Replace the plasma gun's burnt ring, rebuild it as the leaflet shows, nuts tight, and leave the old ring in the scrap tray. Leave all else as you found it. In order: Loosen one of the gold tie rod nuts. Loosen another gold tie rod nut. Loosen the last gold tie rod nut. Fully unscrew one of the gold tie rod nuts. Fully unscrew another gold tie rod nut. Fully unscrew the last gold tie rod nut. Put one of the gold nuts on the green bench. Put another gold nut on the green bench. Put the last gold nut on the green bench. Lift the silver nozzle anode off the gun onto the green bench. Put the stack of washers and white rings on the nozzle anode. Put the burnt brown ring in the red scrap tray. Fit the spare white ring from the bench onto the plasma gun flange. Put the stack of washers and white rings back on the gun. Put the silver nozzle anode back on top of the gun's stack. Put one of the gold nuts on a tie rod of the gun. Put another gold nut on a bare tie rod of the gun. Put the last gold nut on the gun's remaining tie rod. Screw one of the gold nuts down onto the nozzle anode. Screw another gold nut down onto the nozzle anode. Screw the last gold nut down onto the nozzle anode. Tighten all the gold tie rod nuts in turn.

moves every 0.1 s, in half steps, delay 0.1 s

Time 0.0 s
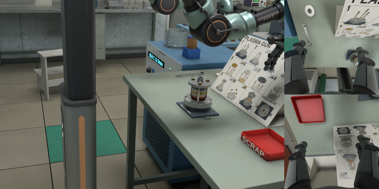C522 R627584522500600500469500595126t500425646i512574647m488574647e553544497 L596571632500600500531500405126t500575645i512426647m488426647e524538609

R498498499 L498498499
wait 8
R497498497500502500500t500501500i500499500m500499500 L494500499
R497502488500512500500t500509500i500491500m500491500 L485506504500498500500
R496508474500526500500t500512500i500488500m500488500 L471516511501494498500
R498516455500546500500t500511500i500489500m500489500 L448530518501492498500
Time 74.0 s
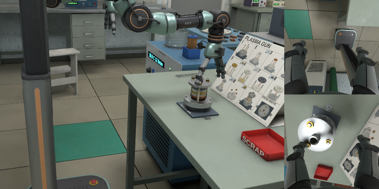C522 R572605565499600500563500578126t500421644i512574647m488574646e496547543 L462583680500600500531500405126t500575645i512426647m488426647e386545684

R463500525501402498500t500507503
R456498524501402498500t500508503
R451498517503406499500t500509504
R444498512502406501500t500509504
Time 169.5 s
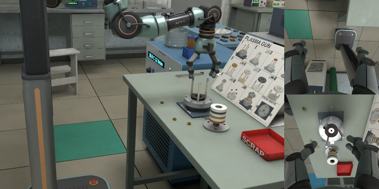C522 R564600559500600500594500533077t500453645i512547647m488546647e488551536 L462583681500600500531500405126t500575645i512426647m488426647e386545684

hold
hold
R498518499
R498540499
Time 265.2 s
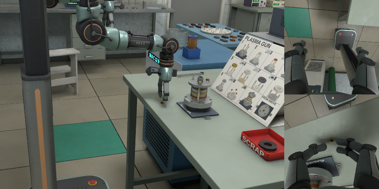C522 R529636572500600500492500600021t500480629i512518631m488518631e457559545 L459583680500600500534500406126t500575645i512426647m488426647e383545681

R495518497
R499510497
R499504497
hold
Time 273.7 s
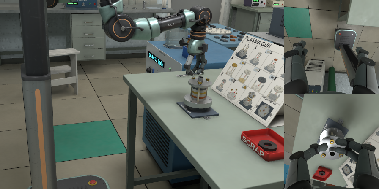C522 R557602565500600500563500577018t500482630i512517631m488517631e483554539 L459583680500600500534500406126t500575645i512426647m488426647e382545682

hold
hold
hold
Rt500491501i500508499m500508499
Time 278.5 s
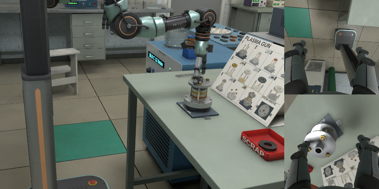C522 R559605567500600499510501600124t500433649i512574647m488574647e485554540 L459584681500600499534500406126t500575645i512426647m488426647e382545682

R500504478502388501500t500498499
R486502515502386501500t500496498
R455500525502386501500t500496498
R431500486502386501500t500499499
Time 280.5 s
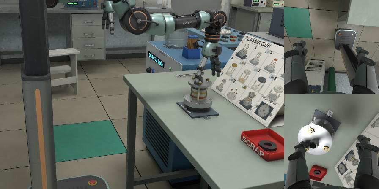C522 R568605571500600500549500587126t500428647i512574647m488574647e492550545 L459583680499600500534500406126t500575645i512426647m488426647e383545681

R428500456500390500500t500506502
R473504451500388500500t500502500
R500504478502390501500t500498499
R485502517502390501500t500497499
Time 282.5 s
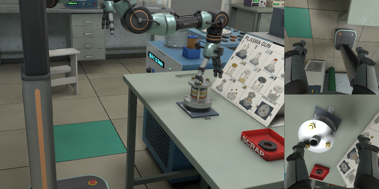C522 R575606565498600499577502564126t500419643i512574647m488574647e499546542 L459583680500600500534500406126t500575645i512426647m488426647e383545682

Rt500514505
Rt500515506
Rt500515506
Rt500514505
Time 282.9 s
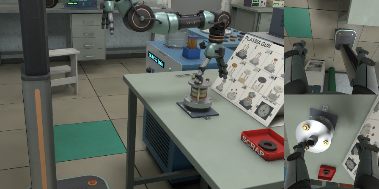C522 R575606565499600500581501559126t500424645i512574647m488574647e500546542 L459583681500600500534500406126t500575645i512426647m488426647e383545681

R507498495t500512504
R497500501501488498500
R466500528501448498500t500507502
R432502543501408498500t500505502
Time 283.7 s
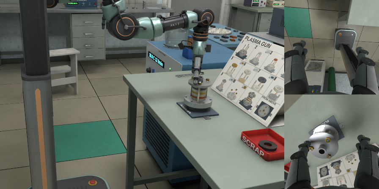C522 R559605566500600499506501600124t500433649i512574647m488574647e486553541 L459583681500600500534500406126t500575645i512426647m488426647e382545682

R491502505502388501500t500495498
R463500526502390501500t500495498
R436498495503390499500t500497499
R432500462500408500500
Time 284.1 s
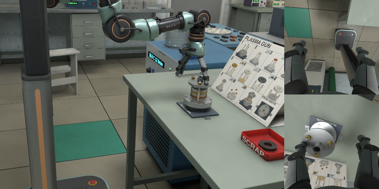C522 R553605565500600500423500564126t500425645i512574647m488574647e478556538 L460583680499600500534500406126t500575645i512426647m488426647e383545681

R467500477500480500500
R511500510502554501500
R531502522501588503500t500503501
R538502523499598502500t500505502
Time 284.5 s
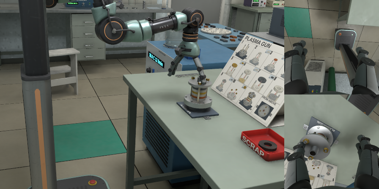C522 R553605565501600501435500576126t500421644i512574647m488574647e478556538 L459583680500600500534500406126t500575645i512426647m488426647e383545681

R538500518499598502500t500505502
R537498516502598501500t500505502
R539498510502598501500t500506503
R542498505502596501500t500507503
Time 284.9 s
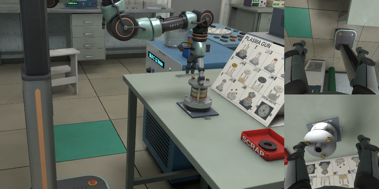C522 R562606568500600500500500600126t500421644i512574647m488574647e487553542 L459583680500600500534500406126t500575645i512426647m488426647e382545682

R547498500500596500500t500508503
R549498495500594500500t500508503
R552498485501596498500t500509504
R541496489502576496500t500510504
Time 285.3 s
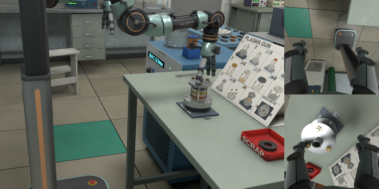C522 R571606567499600499557501582126t500421644i512574647m488574647e495549543 L459583680500600500534500406126t500575645i512426647m488426647e382545682

R495496524502502496500t500511505
R448496548503428499500t500513505
R418498513501394498500
R417500464501390498500
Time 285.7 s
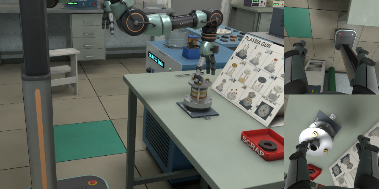C522 R567605571499600500546500589126t500428647i512574647m488574646e494549545 L459583680499600500534500406126t500575645i512426647m488426647e382545681

R457502448500388500500
R497504465502390501500t500499500
R494502504502388501500t500497499
R464500529502386501500t500496499
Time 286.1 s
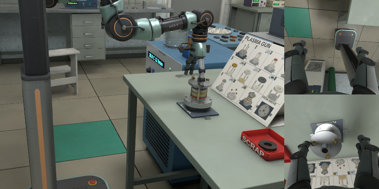C522 R559605564500600500455500590126t500429647i512574647m488574647e484554539 L459583680500600500534500406126t500575645i512426647m488426647e383545682

R436500500502386501500t500498499
R431500464500408500500
R468500480502484501500
R511500510502556501500t500501500
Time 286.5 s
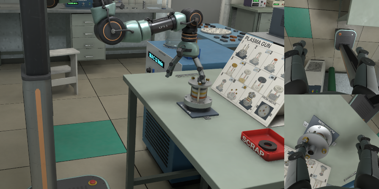C522 R549605563501600501415501552126t500424645i512574647m488574647e475557535 L459583681500600500534500406126t500575645i512426647m488426647e382545682

R531502522501590503500
R537502520498596504500
R536500518499598502500t500504502
R535498515502598501500t500504502
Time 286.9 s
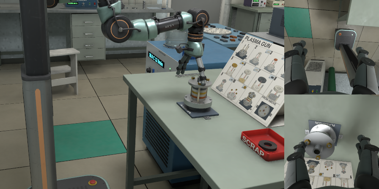C522 R558606567500600500465500594126t500423644i512574647m488574647e482554541 L460583680499600500534500406126t500575645i512426647m488426647e383545682

R538498509502596501500t500505502
R542498505500598500500t500507503
R547498500500598500500
R551498496501598498500t500507503
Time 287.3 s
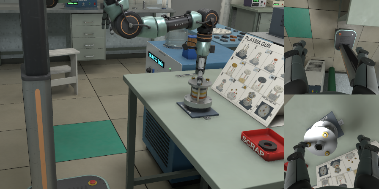C522 R565606568500600500526501597126t500422644i512574647m488574647e489552543 L459583680500600500534500406126t500575645i512426647m488426647e382545682

R552498485501596498500t500508503
R541498489503576499500t500509504
R496498522503502499500t500510504
R446498547502428496500t500512505
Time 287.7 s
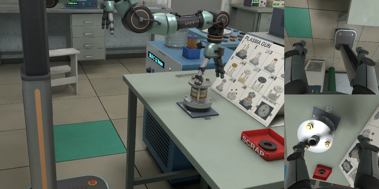C522 R573606567499600500569501572126t500422644i512574647m488574647e497547544 L459583680500600500534500406126t500575645i512426647m488426647e382545681

R416498512502394496500t500511504
R417498464501390498500
R458502450500388500500
R496504467502388501500t500499500
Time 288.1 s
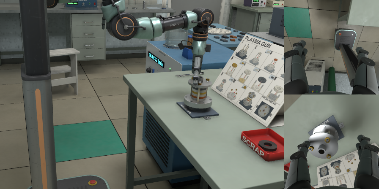C522 R559605566500600499506500600125t500433648i512574647m488574647e485553541 L459584681500600499534500406126t500575645i512426647m488426647e382545682

R493502505502388501500t500497499
R464500529502388501500t500496499
R436500500500386500500t500499499
R429500463500406500500
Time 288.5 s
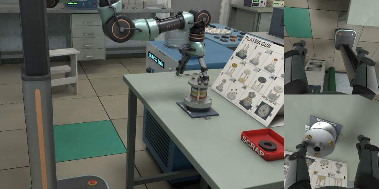C522 R553605565500600500422500563126t500426646i512574647m488574647e478556538 L460583680499600500534500406126t500575645i512426647m488426647e383545681

R465500476502482501500t500501500
R512500508501556503500
R533502523500590504500t500502501
R536504522501596503500
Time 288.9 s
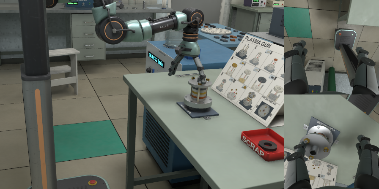C522 R553605565500600500435500576126t500424645i512574647m488574647e478556538 L459583680500600500534500406126t500575645i512426647m488426647e383545681

R538502518499600502500
R536500513499598502500
R538498509502598501500t500504502
R540500504503596499500t500505502
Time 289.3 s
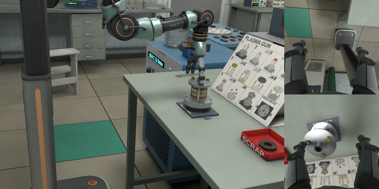C522 R561605568500600499491501600126t500422644i512574647m488574647e485554542 L459583680500600500534500406126t500575645i512426647m488426647e382545682

R545500500503598499500t500507503
R549500495502596501500
R552498485500596500500t500508503
R541498489501576498500t500509504
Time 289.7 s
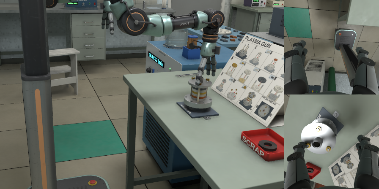C522 R572606566499600499564501577126t500421644i512574647m488574647e497548543 L459583680500600500534500406126t500575645i512426647m488426647e383545682

R492498525504502497500t500511504
R445498549504430497500t500512505
R414500511501396498500t500511504
R417498464501390498500
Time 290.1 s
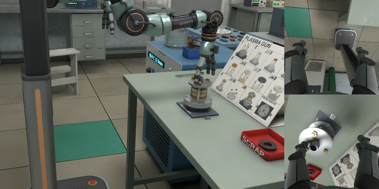C522 R564605570500600500536500593126t500430647i512574647m488574647e489552544 L459583681499600500534500406126t500575645i512426647m488426647e382545681

R460502449501390498500t500502501
R503502462502400501500t500499500
R517502479501438503500t500498499
Rt500495498
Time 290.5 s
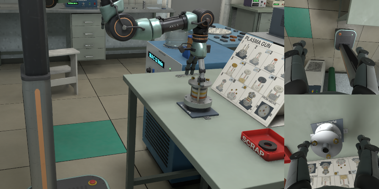C522 R561606563500600500470499595126t500431648i512574647m488574647e486553537 L459583680500600500534500406126t500575645i512426647m488426647e383545682

Rt500494498
hold
R494496499501500498500t500497499
hold
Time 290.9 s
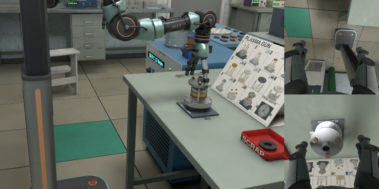C522 R561605563500600500468500595126t500425646i512574647m488574647e486553537 L459583681500600500534500406126t500575645i512426647m488426647e382545682

R486500511500470500500
R465500534500426500500
R445498517500398500500
R430498470500392500500
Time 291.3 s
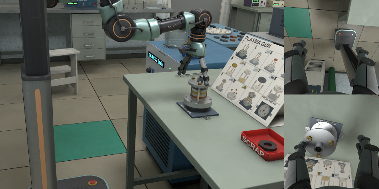C522 R554605567500600500430500571126t500424645i512574647m488574647e480555539 L459583680499600500534500406126t500575645i512426647m488426647e383545681

R450500462500440500500
R494500495500524500500t500502501
R526502519501578503500
R538502527501596503500
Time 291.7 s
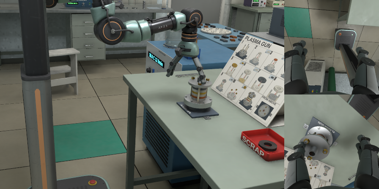C522 R550605564501600500423500564126t500422644i512574647m488574647e475557536 L459583680500600500534500406126t500575645i512426647m488426647e382545682

R540500524499596502500t500505502
R540500519500598500500t500505502
R539500512502596501500t500506502
R541498507502596501500t500507503
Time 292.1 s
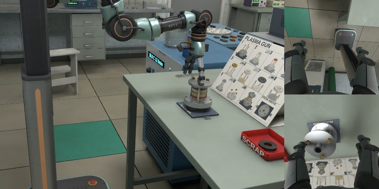C522 R561606568500600500491500600126t500422644i512574647m488574647e486553542 L459583680500600500534500406126t500575645i512426647m488426647e382545682

R546498502503596499500
R549500500503596499500t500508503
R554500491503596499500
R555498482501596498500t500509503
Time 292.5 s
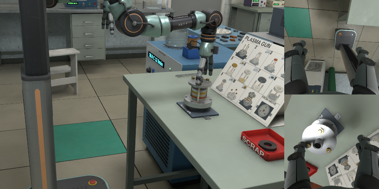C522 R570606567499600500557501582126t500422644i512574647m488574647e495549543 L459583680500600500534500406126t500575645i512426647m488426647e383545682

R537496489501574498500
R509496509503536499500t500512505
R495496515t500513505
hold
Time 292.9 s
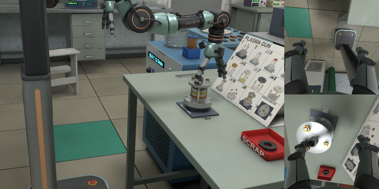C522 R574605566499600500580501560126t500427646i512574647m488574647e499547543 L459583680500600500534500406126t500575645i512426647m488426647e383545681

hold
Rt500502501
Rt500501500
R500492500t500499500
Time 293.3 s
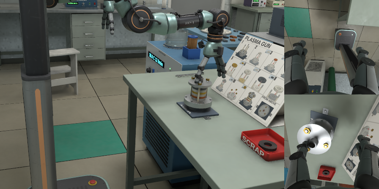C522 R574605567499600500580501559126t500431648i512574647m488574647e498547543 L459583680500600500534500406126t500575645i512426647m488426647e382545682

R500480500t500498500
R496470507t500497499
R492466516t500496498
R489484522t500496498
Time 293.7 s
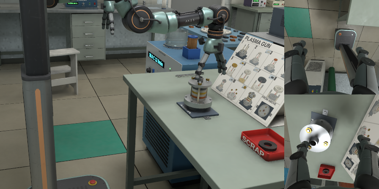C522 R574601568499600501581500559126t500428647i512574647m488574647e498547543 L459583680500600500534500406126t500575645i512426647m488426647e382545682

R489510522
R491526513
R497530505
R499522506
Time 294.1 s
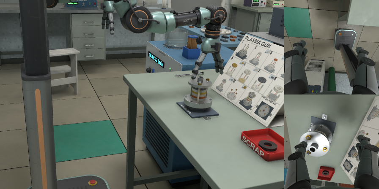C522 R572603572499600500581500559126t500425645i512574647m488574647e497547546 L459583680500600500534500406126t500575645i512426647m488426647e382545682

R501508516
R505500504499524497500
R509498478501562498500
R506498461503588499500t500503502
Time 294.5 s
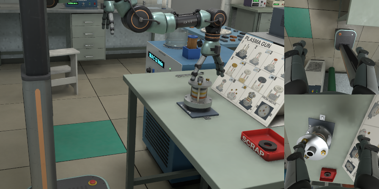C522 R574606571500600500591500542126t500421644i512574647m488574647e498547546 L459583680500600500534500406126t500575645i512426647m488426647e382545682

R503498457500596500500t500505502
R497498456500596500500
R494498457501596498500t500506503
R490496457501596498500t500507503
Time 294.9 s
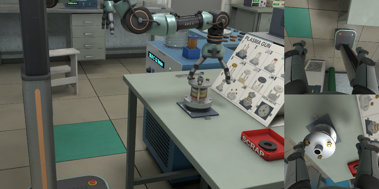C522 R573606561499600500597501474126t500421644i512574647m488574647e497548539 L459583680500600500534500406126t500575645i512426647m488426647e382545682

R486498455500596500500t500508503
R480498455500596500500
R474498454498596499500t500509503
R464498456498594499500
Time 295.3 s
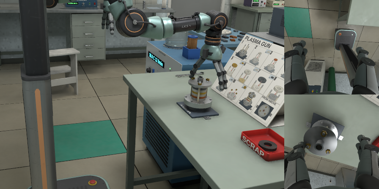C522 R568606553499600501557501418126t500422644i512574647m488574647e492550530 L459583681500600500534500406126t500575645i512426647m488426647e382545682

R454500457498594499500t500509504
R487500476500542500500t500509504
R543500499500466500500t500510504
R563500531497412501500t500510504
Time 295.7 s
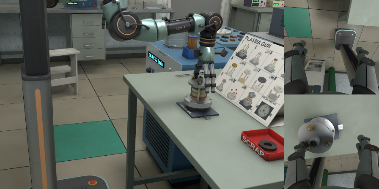C522 R566606549500600501526501404126t500425646i512574647m488574647e488551525 L459583680500600500534500406126t500575645i512426647m488426647e382545682

R533500574498394499500
R494500581498390499500t500503501
R467502544498388499500
R476502508499388497500t500497499
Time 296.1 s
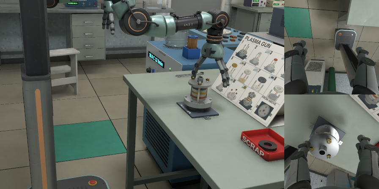C522 R570605563499600501592501461125t500432648i512574647m488574647e494549538 L460584681499600500534500406126t500575645i512426647m488426647e383545681

R520500501501392498500t500496499
R541498520501392498500t500496499
R521500562501390498500t500499499
R494502571500420500500t500499499
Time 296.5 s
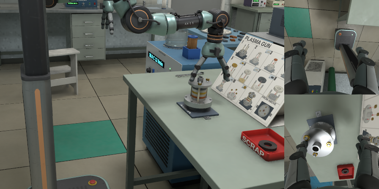C522 R574606568499600501592500540126t500425646i512574647m488574647e499547545 L459583680500600500534500406126t500575645i512426647m488426647e383545681

R495498524499498497500
R502496474499564497500
R501496456501594498500
R498496454503598499500t500505502
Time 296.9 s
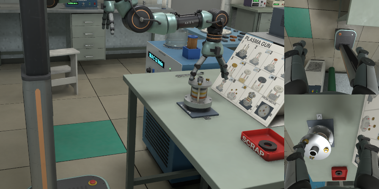C522 R574606567499600499599501515126t500422644i512574647m488574647e498547543 L459583680500600500534500406126t500575645i512426647m488426647e382545682

R495498455501600498500
R492498458501598498500t500506503
R487498458501596498500
R482498455500596500500t500508504
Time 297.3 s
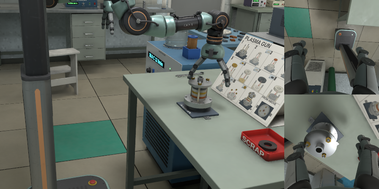C522 R572606559500600500589501455126t500421644i512574647m488574647e496548537 L459583680500600500534500406126t500575645i512426647m488426647e383545682

R474498454500598500500t500509504
R465498454498598499500
R457498457498596499500t500509503
R473500469498564499500
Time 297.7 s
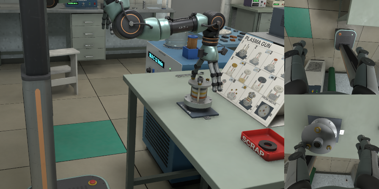C522 R565605550500600501530501405126t500423645i512574647m488574647e489551526 L459583681500600500534500406126t500575645i512426647m488426647e382545682

R526500493500490500500t500510503
R563500517499426502500
R546500560498396499500
R506500588498390499500
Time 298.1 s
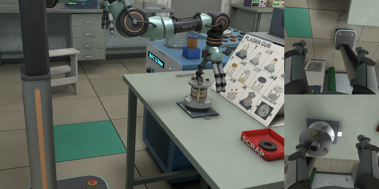C522 R573605555500600501562501422126t500431647i512574647m488574647e496548533 L459583680500600500534500406126t500575645i512426647m488426647e383545681

R472500558498388499500t500501501
R469500514499388497500t500498500
R504500500499390497500t500497500
R541498511501392498500t500497499
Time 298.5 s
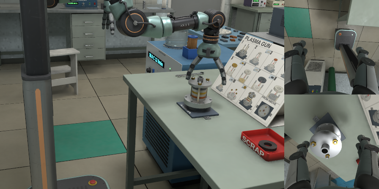C522 R569606562500600500599500483126t500430647i512574647m488574647e493550538 L459583681500600500534500406126t500575645i512426647m488426647e382545682

R530498548501390498500t500499500
R499502575500402500500t500499499
R491500540500472500500
R501498485501550498500t500501500
